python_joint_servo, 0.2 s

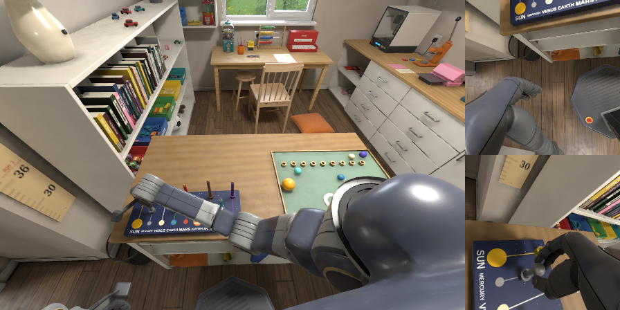R joints -27 35 -18 65 -1 -64 19, 533 124 94, 0 0 -100, 90 45 0, 16, tips 15 32 124, 25 65 126, 6 61 125, -9 40 59, -21 40 54. L joints 10 -25 0 140 0 -110 0, 187 214 136, -52 -9 -85, -84 -14 53, 96, tips 15 12 123, 21 -106 124, 4 -106 125, -13 -107 122, -28 -104 102. Torso joints 649. Base. Head -26 48. Camera 104 -34 729, 60 -30 -74, -45 -90 0
right.servo_j([-0.467, 0.618, -0.317, 1.142, -0.017, -1.112, 0.326])
right.gripper.move(0.016)
right.move_thumb(0.015, 0.032, 0.124)
right.move_index(0.025, 0.065, 0.126)
right.move_middle(0.006, 0.061, 0.125)
right.move_ring(-0.009, 0.040, 0.059)
right.move_little(-0.021, 0.040, 0.054)
left.servo_j([0.177, -0.440, 0.005, 2.449, 0.006, -1.919, -0.007])
left.gripper.move(0.096)
left.move_thumb(0.015, 0.012, 0.123)
left.move_index(0.021, -0.106, 0.124)
left.move_middle(0.004, -0.106, 0.125)
left.move_ring(-0.013, -0.107, 0.122)
left.move_little(-0.028, -0.104, 0.102)
torso.move(0.649)
base.move(0.000, 0.000, 0.000)
head.move(-0.461, 0.837)

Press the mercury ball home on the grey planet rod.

right.servo_j([-0.468, 0.622, -0.316, 1.143, -0.015, -1.116, 0.325])
right.gripper.move(0.021)
right.move_thumb(0.015, 0.029, 0.124)
right.move_index(0.025, 0.068, 0.126)
right.move_middle(0.007, 0.065, 0.125)
right.move_ring(-0.010, 0.040, 0.059)
left.servo_j([0.177, -0.440, 0.006, 2.447, 0.006, -1.918, -0.007])
head.move(-0.460, 0.837)
